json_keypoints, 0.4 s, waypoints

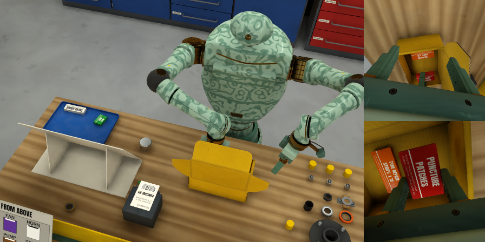R 545 -51 84, 17 -2 -98, -3 -100 1, 54. L 570 199 212, 7 -26 -96, 92 -35 16, 81. Base. Camera 1461 48 1359, -65 -16 -75, -25 97 1
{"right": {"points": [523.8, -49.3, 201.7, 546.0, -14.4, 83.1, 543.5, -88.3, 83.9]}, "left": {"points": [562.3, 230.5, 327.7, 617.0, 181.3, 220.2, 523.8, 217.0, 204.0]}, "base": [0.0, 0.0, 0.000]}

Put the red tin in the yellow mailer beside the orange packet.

{"right": {"points": [526.5, -49.4, 136.3, 548.3, -17.0, 18.1, 546.7, -83.0, 18.1]}, "left": {"points": [562.0, 230.1, 328.0, 616.7, 180.9, 220.6, 523.5, 216.5, 204.4]}, "base": [0.0, -0.1, 0.000]}
